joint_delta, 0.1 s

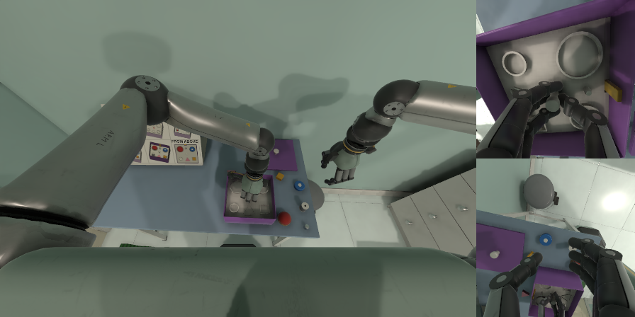R joints 111 65 -119 123 -77 2 -48, 419 -336 976, -1 -1 -100, -97 -25 1, 42, tips 0 -30 145, 23 29 147, 0 29 147, -23 29 146. L joints 89 -2 -116 95 -66 3 -11, 379 -52 851, -12 4 -99, 94 -31 -12, 8, tips 0 11 144, 23 1 143, 0 -15 148, -23 2 143. Torso joints 788. Base. Head 0 56. Camera 126 -3 1502, 56 0 -83, 0 -100 0

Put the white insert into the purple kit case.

R500500500500500500500501t500500500i500500500m500500500r500500500 L496499497496502498498492t500491496i500499500m500518493r500500500 B500500500
